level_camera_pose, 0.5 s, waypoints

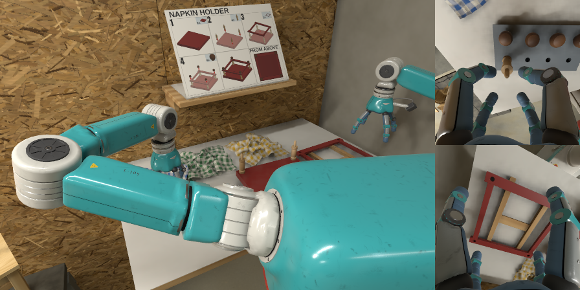R 539 444 869, -1 100 0, -100 -1 -5, 126, tips 0 -73 123, 72 0 123, 0 72 123, -72 0 123. L -156 478 621, 0 100 -1, 69 1 73, 46, tips 0 29 123, 30 0 123, 0 -30 123, -30 0 123. Base. Camera 603, -2 49 87, 100 4 0
R635611467499600500400499495126t500500500i500500500m500500500r500500500 L461619405500600499569501573046t500500500i500500500m500500500r500500500 B500500500

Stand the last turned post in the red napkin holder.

L461638405500600499569501573045t500500499m500500499r499500500
